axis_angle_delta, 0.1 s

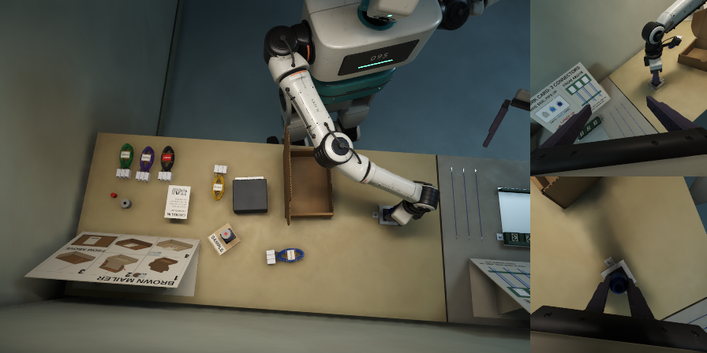R 526 57 54, 0 0 -100, -52 85 0, 37. L 461 342 319, 65 -42 -64, -69 -68 -26, 128. Base. Camera 601 -433 1256, -25 7 -96, 25 97 1

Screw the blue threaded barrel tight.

right position: 0.0 0.0 0.0; rotation: -0.05 0.01 -1.00 5.5; gripper: 0.1
base: 0.0 0.0 0.0
